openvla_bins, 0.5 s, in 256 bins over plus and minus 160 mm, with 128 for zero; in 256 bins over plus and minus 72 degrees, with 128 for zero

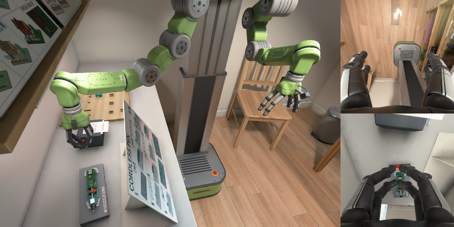R -354 120 775, -1 85 53, 95 -16 27, 5, tips 19 -10 147, 18 11 148, -18 7 146, -18 -6 146. L 477 -20 849, -5 77 63, -97 10 -20, 126, tips 18 74 147, 18 -74 147, -18 -74 147, -18 74 147. Base. Camera 734, 5 -77 -63

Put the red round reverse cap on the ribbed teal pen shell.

162 187 71 128 125 126 0 128 128 128 128 128 128 128 128 128 128 128 128 128 128 128 128 128 128 255 128 128 128 128 128 128 128 128 128 128 128 128 128 128 128
